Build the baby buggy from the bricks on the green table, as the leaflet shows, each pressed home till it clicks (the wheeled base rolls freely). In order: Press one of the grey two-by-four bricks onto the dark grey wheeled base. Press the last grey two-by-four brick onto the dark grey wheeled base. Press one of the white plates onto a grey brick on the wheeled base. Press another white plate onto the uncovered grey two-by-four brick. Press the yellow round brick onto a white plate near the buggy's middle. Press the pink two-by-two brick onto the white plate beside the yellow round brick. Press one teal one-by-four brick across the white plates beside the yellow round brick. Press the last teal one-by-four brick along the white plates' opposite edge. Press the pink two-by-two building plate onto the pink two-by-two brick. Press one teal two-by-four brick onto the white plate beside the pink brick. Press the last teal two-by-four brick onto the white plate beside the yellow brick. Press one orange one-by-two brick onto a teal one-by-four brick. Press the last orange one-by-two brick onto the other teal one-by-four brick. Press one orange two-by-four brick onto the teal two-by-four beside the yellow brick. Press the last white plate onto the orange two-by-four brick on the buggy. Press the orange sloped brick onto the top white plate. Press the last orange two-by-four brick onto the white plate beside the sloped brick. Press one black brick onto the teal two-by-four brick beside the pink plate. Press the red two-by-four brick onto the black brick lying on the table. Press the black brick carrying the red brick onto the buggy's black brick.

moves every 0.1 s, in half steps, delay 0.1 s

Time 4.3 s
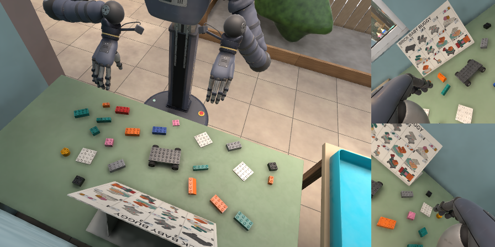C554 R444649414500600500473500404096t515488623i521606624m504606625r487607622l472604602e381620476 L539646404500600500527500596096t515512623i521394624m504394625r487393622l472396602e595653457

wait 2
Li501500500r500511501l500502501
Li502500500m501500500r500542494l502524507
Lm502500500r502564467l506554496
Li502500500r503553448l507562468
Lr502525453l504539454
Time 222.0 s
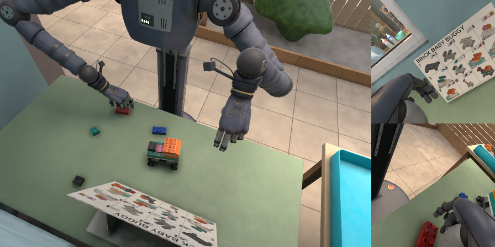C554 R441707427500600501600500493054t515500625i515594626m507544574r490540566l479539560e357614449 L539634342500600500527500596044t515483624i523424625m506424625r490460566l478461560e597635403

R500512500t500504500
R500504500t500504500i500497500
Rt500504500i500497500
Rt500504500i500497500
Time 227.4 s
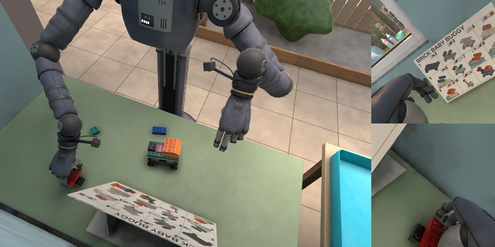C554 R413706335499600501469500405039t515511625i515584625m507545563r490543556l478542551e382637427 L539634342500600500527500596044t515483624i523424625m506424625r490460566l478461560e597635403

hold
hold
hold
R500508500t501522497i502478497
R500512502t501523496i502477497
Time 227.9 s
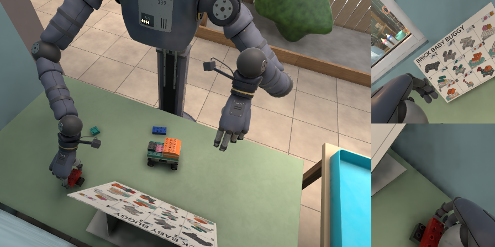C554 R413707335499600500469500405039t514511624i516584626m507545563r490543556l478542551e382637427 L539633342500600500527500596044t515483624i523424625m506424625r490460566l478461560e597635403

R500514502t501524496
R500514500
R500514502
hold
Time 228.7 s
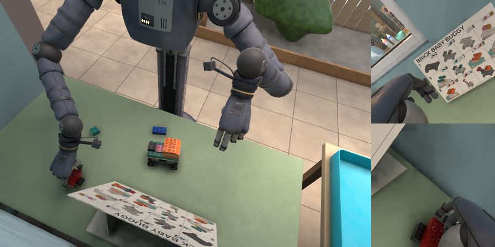C554 R413708335499600500469500405038t514511624i516584625m507545563r490543556l478542551e383638427 L539633342500600500527500596044t515483624i523424625m506424625r490460566l478461560e597635403

Rt500498500i500502500
Rt500497500i500503500
R502500500t500496500i500504500
R512504496504500510500t501493500i500506500m500499505r500498504l500498504
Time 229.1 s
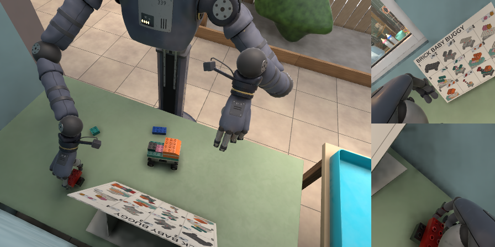C554 R413707335499600501469500405043t514508624i515587625m507545563r490543556l478542551e382638427 L539633342500600500527500596044t515483624i523424625m506424625r490460566l478461560e597635402

R523510492505502517500i500504500m500499506l500499503
R523512492505502517500t501497500m500500506r500498507l501498506
R517514495504502514500m500500506r500500504l500500503
R508514499501502508500m500500505r500500504l500500503
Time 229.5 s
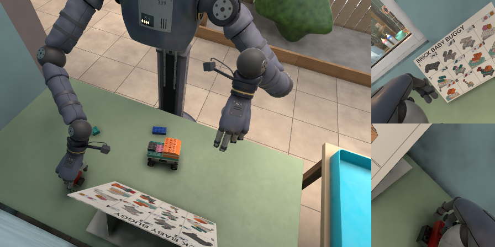C554 R416709334490599503468500405051t514502624i515591625m507544568r490541560l478540554e388639423 L539634342500600500527500596044t515483624i523424625m506424625r490460566l478461560e597635402

R502514500m500499504r500500502l500500502
R498510500r500500502
Rr500500502
Rl501500501
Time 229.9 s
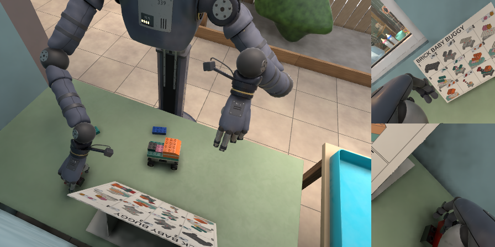C554 R417712334487599504467500406050t515502624i515591625m507543574r490541564l478540558e391640422 L539633342500600500527500596044t515483624i523424625m506424625r490460566l478461560e597635403

Rm500500501r500499501
Rt500505500i499496500r500499501l501499501
Rt500506500i499495500l500499501
Ri500495500
Rt500505500i500496500
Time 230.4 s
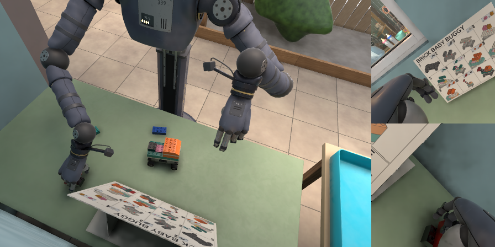C554 R417712334487599504467500405045t515506624i515588625m507543575r490540566l479539559e391640422 L539634342500600500527500596044t515483624i523424625m506424625r490460566l478461560e597635403

Rt500505500i500495500
Ri500495500
Rt500504500i500495500
Rt500503500i500495500
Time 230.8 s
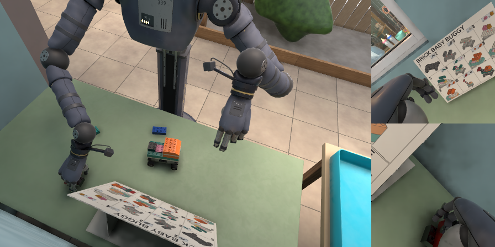C554 R417712334487599504467500405037t515511624i515583625m507543575r490540566l478539559e391640422 L539634342500600500527500596044t515483624i523424625m506424625r490460566l478461560e597635403

Rt500503500i500495500
Rt500503500i500495500
Rt500504500i500495500
Rt500504500i500495500
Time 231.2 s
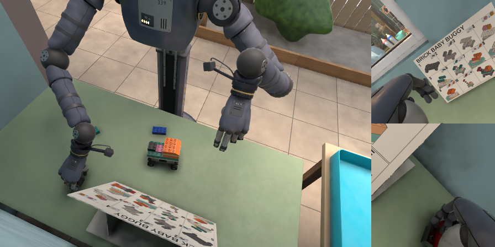C554 R417712334487599504467500405030t515515624i515577625m507543575r490540566l478539559e391640422 L539634342500600500527500596044t515483624i523424625m506424625r490460566l478461560e597635403

Rt500504500i500495500
Rt500504500i500494500
Rt500504500i500494500
Rt500504500i500494500
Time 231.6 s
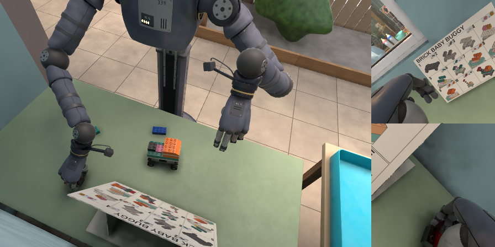C554 R417712334487599504467500405023t515519624i515571626m507543575r490540566l478539559e391640422 L539634342500600500527500596044t515483624i523424625m506424625r490460566l478461560e597635403

Rt500504500i500494500
Rt500504500i500494500
Rt501505499i501494498m500500499
Rt502515497i503484495m500500497r500500498l500500498
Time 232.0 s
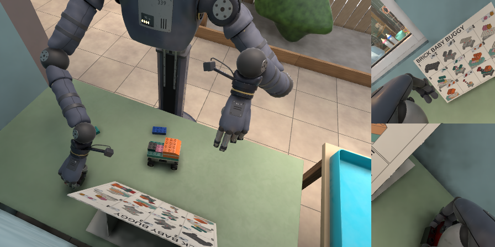C554 R417712334487599504467500405018t515522624i515566626m507543575r490540566l478539559e391640422 L539634342500600500527500596044t515483624i523424625m506424625r490460566l478461560e597635403

Rt502526492i504475490r500500497l501500497
Rt502529491i504474489m500500497
Rt502530490i505473489m500500497r500500497l501501497
Rm500500497r500500497
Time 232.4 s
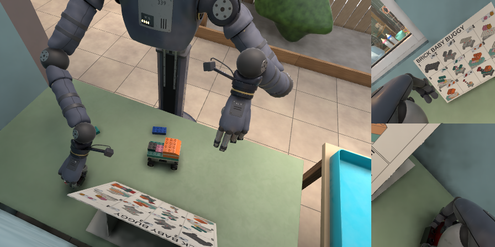C554 R417712334487599504467500405015t515523624i515564625m507543572r490540564l479539557e391640422 L539634342500600500527500596044t515483624i523424625m506424625r490460566l478461560e597635403

Rm500500497l501501498
Rm500500497r500500497l500500498
hold
R500496502t503528491m500500497r500501497l500500498
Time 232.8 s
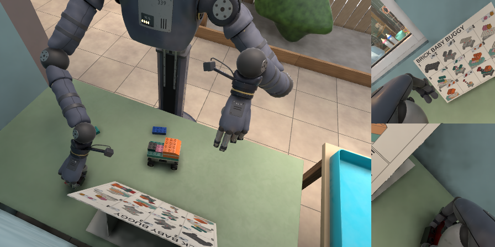C554 R417712334487599504467500405015t515524624i516564625m507543568r490540561l479540555e391640422 L539634342500600500527500596044t515483624i523424625m506424625r490460566l478461560e597635403

R500474502
R504448501m500500497r500501498l500501498e479478497
R526430512500496500500
R553424526500492500500m500501498r499501498
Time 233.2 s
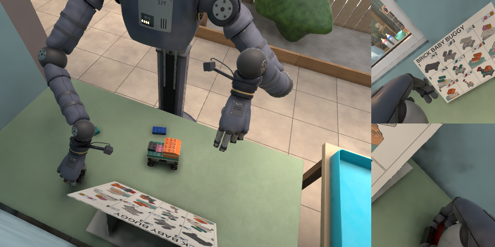C554 R417707334487599504467499405015t515524624i516564625m507544565r490541558l479540552e388638422 L539634342500600500527500596044t515483624i523424625m506424625r490460566l478461560e597635403

R573430537502492502500
R579436540502492502500
R585444541500492500500r500502499l500501500
R585448541500492500500e519498481
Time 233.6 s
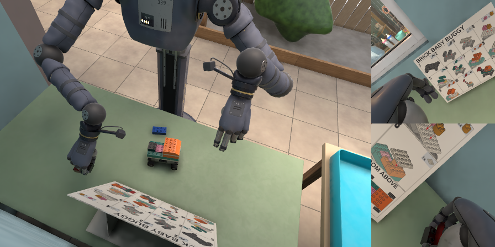C554 R431692341486599504473500404015t515524624i516564625m507544563r490542556l478541551e387636421 L539634342500600500527500596044t515483624i523424625m506424625r490460566l478461560e597635403

R588452543502492500500e527498476
R588454543502492500500e535502476
R592460544500492500500e543506475
R592466546500492500500e551508474
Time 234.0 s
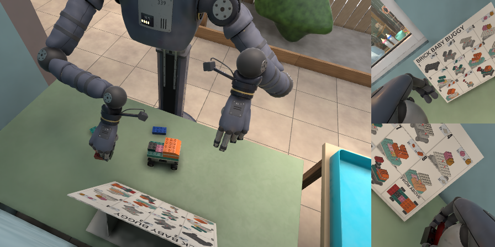C554 R447682349486599503478500402015t515524624i516564625m507544563r490543556l478542551e393637417 L539634342500600500527500596044t515483624i523424625m506424625r490460566l478461560e597635403

R595476548502492500500e557510477
R596486546502492500500e566512480
R594504546500492500500e567518485
R586522543500492500500e562522494
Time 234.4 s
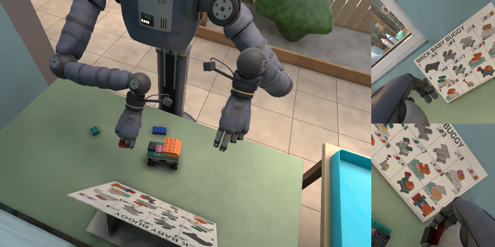C554 R470676360486599502485500401015t515524624i516564625m507544563r490543556l478542551e405639412 L539633342500600500527500596044t515483624i523424625m506424625r490460566l478461560e597634403

R553542528e539522506
R520550511
R500536502
R498512498500498498500
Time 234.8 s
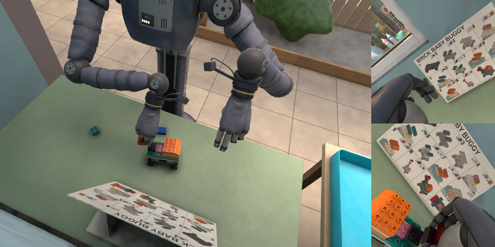C554 R482683366486599501488500401015t515524624i516564625m507544563r490543556l478542551e414643412 L539634342500600500527500596044t515483624i523424625m506424625r490460566l478461560e597635403

hold
hold
R502504498500508502500t504528491m500501500
R501508496499514504500
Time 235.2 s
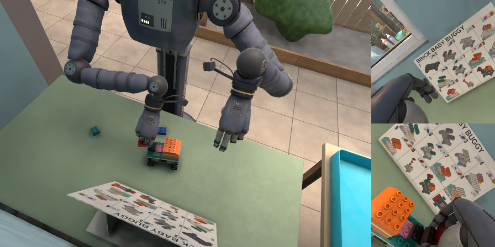C554 R482685366486599501489500401015t515524624i516564625m507544563r490543556l478542551e413644413 L539634342500600500527500596044t515483624i523424625m506424625r490460566l478461560e597635403

R501508496
R500506498
R500510500500502500500
R498512500
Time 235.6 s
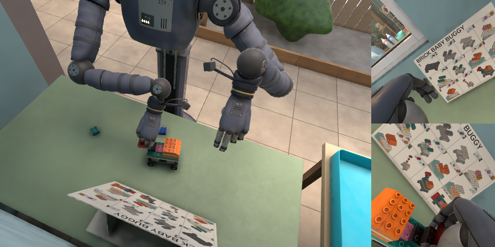C554 R482686365485599502483499401016t516524624i516564625m507545563r490543556l478542551e416644413 L539634342500600500527500596044t515483624i523424625m506424625r490460566l478461560e597635403

R500508500500500500500
hold
hold
hold
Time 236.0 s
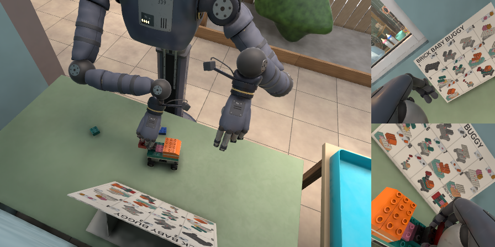C554 R483687365485599501482499402016t516524624i516564625m507545563r490543556l478542551e417645413 L539633342500600500527500596044t515483624i523424625m506424625r490460566l478461560e597635403

hold
R498502500
R500500500
R500498500
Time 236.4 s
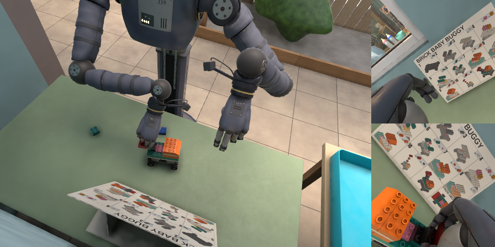C554 R482687365485599502482499402016t516524624i516564625m507545563r490543556l478542551e417645413 L539634342500600500527500596044t515483624i523424625m506424625r490460566l478461560e597635403

R500494500
R498494500
R498498500500498500500
R498506500
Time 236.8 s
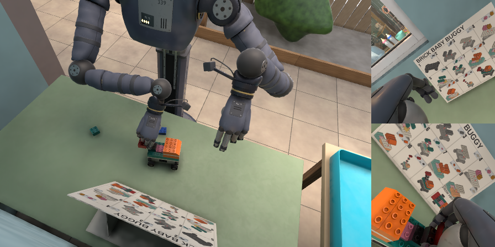C554 R482686365485599502482499402016t516524624i516564625m507545563r490543556l478542551e417645413 L539634342500600500527500596044t515483624i523424625m506424625r490460566l478461560e597635403

R498510500
R498508500
hold
hold
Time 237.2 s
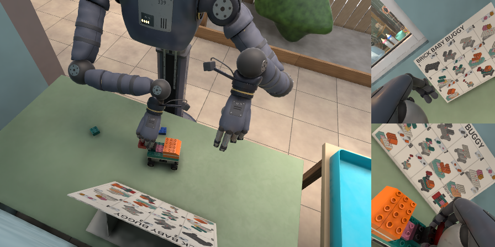C554 R482687365485599502483499401016t516524624i516564625m507545563r490543556l478542551e416645413 L539633342500600500527500596044t515483624i523424625m506424625r490460566l478461560e597635403

hold
R500508500
R500512500
R498514500
R498514500
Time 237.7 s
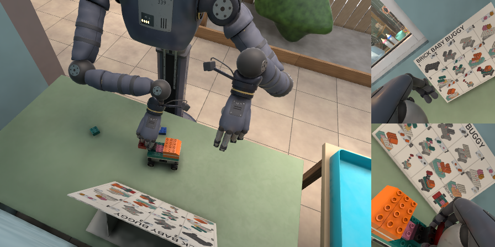C554 R482688365484599502483499401016t516524624i516564625m507545563r490543556l478542551e416645413 L539633342500600500527500596044t515483624i523424625m506424625r490460566l478461560e597635403

R498514500
R498514500
hold
hold
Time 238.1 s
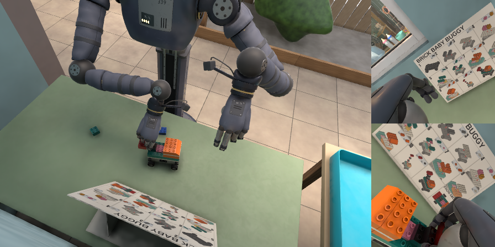C554 R482688365485599501483499401016t515524624i516564625m507545563r490543556l478542551e417645414 L539633343500600500527500596044t515483624i523424625m506424625r490460566l478461560e597635403

hold
R498504500t501515497i502486496
R498498500t500499500i500499500
R498496500t500498500i500501500e497494494
